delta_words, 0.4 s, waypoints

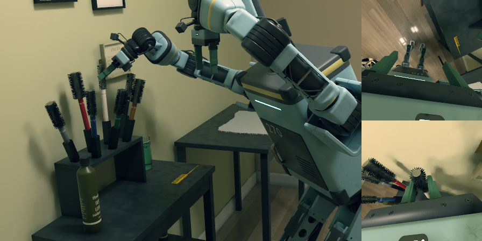R -313 246 1698, -80 59 -12, -6 12 99, 27. L 66 203 1426, 0 100 0, -32 0 95, 110. Camera 695, -2 25 97, 100 7 0

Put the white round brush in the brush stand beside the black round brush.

R down 17 near 3 tipaway 0 close 27 L right 0
